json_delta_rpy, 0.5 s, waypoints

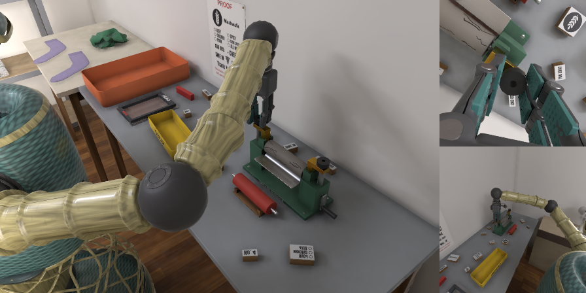R 719 159 178, -1 0 -100, -85 52 1, 29. Camera 692 -680 722, -9 79 -61, 100 6 -6

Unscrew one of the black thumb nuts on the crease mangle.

{"arm": {"position": {"x": 0.9, "y": -3.0, "z": 0.8}, "rotation": {"roll": 0.0, "pitch": 0.0, "yaw": -8.7}, "grip": 0.36}}
